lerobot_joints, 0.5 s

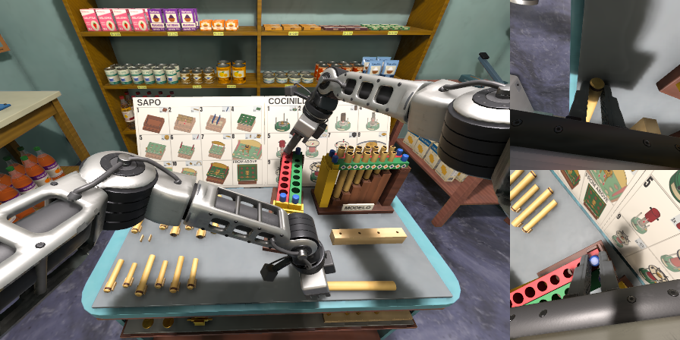R joints 93 12 -108 36 -57 65 -47, 654 -100 208, 18 37 -91, 90 -43 0, 14. L joints 78 -4 -115 81 -100 45 1, 353 -148 26, 0 -34 -94, 100 0 0, 18. Torso joints 477. Base. Head 0 39. Camera 125 0 552, 78 0 -63, 0 -100 0
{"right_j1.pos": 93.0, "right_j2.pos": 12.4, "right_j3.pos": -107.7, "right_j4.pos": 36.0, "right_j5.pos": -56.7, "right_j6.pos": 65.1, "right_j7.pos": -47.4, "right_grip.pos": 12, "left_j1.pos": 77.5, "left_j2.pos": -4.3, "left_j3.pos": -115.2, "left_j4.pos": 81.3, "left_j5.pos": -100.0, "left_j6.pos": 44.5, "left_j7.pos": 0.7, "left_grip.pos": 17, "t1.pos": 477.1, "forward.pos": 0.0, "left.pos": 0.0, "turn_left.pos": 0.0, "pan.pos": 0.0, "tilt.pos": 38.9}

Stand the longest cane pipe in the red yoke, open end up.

{"right_j1.pos": 93.1, "right_j2.pos": 12.2, "right_j3.pos": -107.7, "right_j4.pos": 36.0, "right_j5.pos": -56.8, "right_j6.pos": 65.3, "right_j7.pos": -47.3, "right_grip.pos": 12, "left_j1.pos": 80.9, "left_j2.pos": -2.2, "left_j3.pos": -112.9, "left_j4.pos": 85.9, "left_j5.pos": -99.0, "left_j6.pos": 46.1, "left_j7.pos": 2.0, "left_grip.pos": 12, "t1.pos": 477.4, "forward.pos": 0.0, "left.pos": 0.0, "turn_left.pos": 0.0, "pan.pos": 0.0, "tilt.pos": 38.9}
